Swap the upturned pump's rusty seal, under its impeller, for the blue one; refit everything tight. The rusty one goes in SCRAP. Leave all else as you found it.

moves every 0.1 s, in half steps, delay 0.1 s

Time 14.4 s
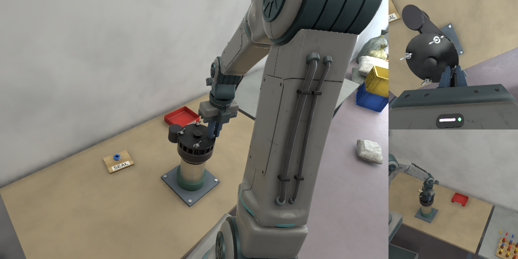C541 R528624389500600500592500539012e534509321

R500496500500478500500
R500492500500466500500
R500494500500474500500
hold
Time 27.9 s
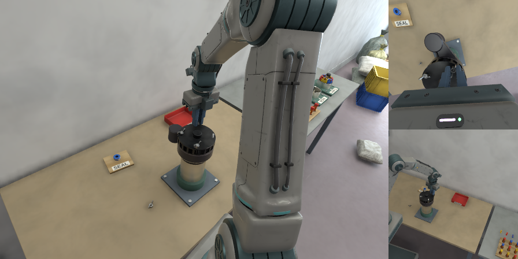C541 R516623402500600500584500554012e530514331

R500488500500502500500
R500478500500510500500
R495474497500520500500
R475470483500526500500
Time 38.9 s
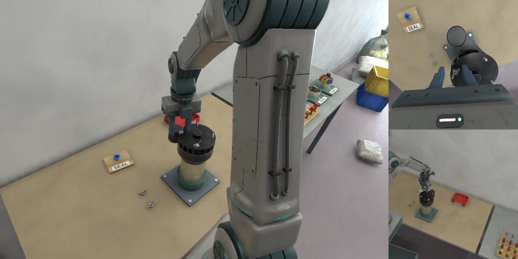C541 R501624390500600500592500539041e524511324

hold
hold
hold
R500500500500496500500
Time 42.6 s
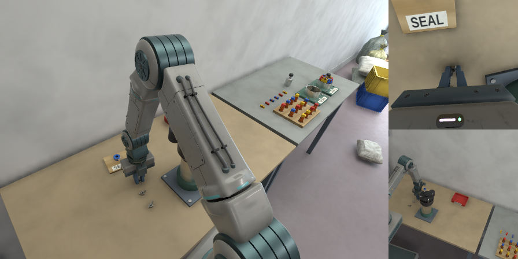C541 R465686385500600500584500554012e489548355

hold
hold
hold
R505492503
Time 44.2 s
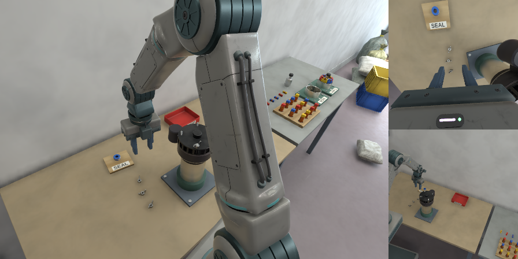C541 R474633383500600500584500554041e513516329

R572416488
R586432487500526500500
R599452485500574500500
R606472483498612500500
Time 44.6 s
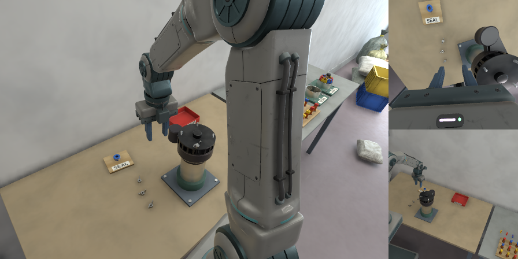C541 R488619381500600501590500544041e523508315

R610488481498626500500
R604506482498610498500
R591524486498582498500
R561534490500550498500
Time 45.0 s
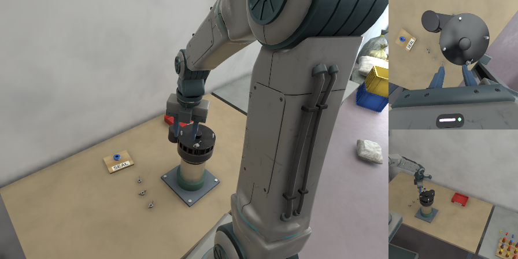C541 R509618377500600500594500466041e528506309

R529532496500522500500
R506524499
R500518500
R500512500
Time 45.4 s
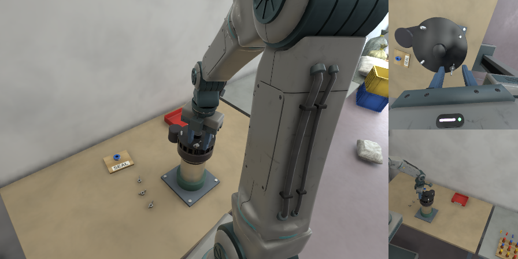C541 R515624376500600500588500452041e528507311

R500504500
hold
hold
R498500502
hold
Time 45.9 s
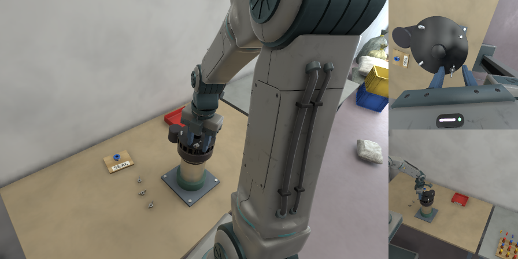C541 R515625376500600500588500453041e528507312

R498500502
hold
hold
hold
R500500500500500500460
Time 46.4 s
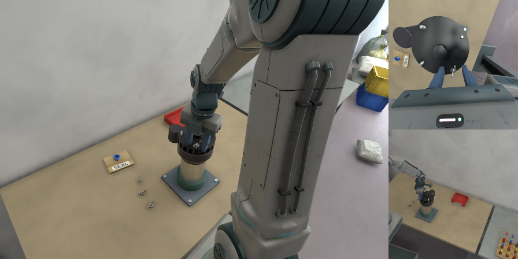C541 R515625376500600500588500453041e527507312

hold
hold
hold
R500500500500474500500
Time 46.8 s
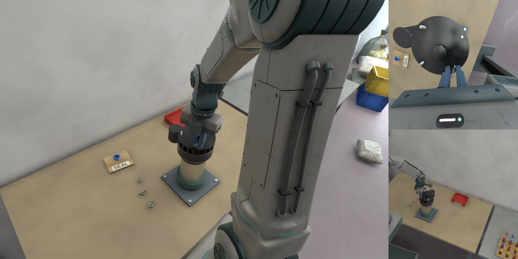C541 R515625376500600500588500453012e527507312

R500500500500426500500
R500500500500388500500
R500500500500374500500
R500500500500398500529
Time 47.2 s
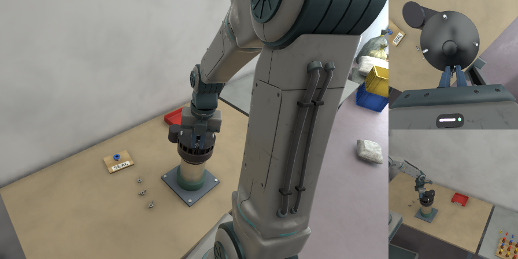C541 R515625376500600500599500516012e528507312

R500500500500444500500
hold
hold
R493496505
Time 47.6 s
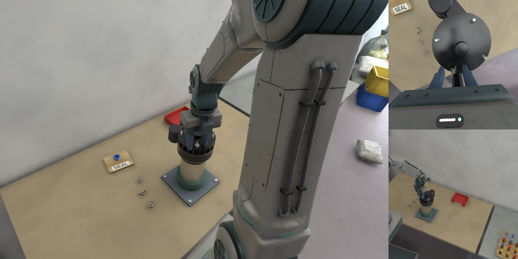C541 R515625376500600500592500540041e529507312

R479488514
R462486517
R449492510
R453498489
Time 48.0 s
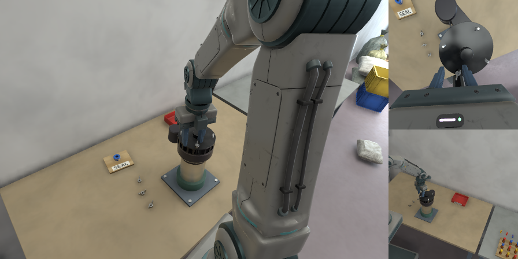C541 R508623379500600500592500539042e527507314

R469498461
R495498444
R526498442
R546500464
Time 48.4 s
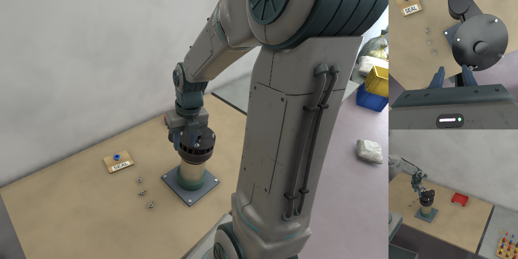C541 R506622370500600500592500539041e528506307

R551500502
R531500537
R506500560
R476500556
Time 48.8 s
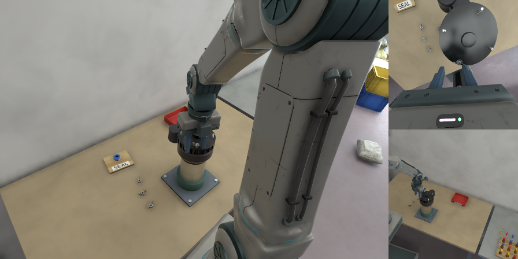C541 R513622374500600499592500539041e529506309

R453500540
R451500500
R467498463
R493498444
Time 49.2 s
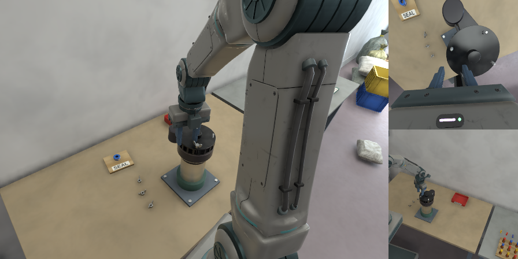C541 R505622376501600500592499539042e526507312

R522500439
R542500462
R550498496
R534500533
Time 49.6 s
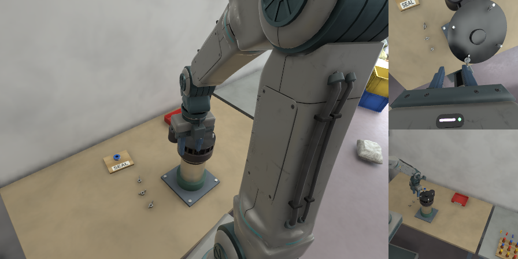C541 R511622369500600500592500539041e529505305

R509500557
R480500557
R457500542
R452500507
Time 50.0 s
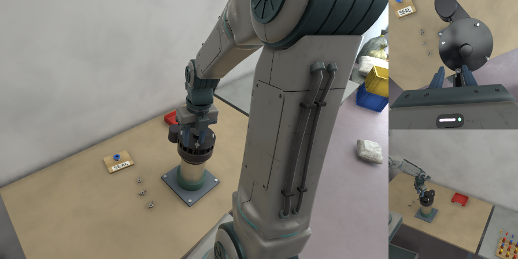C541 R509622379500600499592500539041e527507313

R462498468
R489498445
R519500438
R541500457
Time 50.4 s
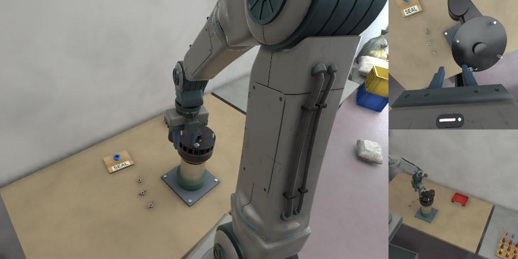C541 R506622370500600500592500539041e527506307

R551498492
R537502530
R513506556
R502510551
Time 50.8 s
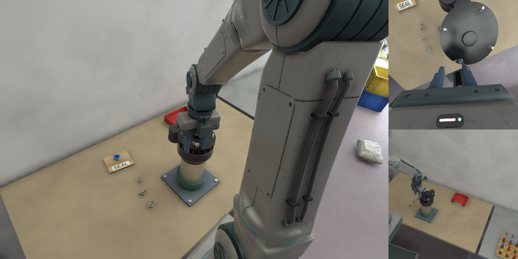C541 R513622373500600499592500539041e528506309

R507512528
R514508501
R514504493
R505502497502500500460
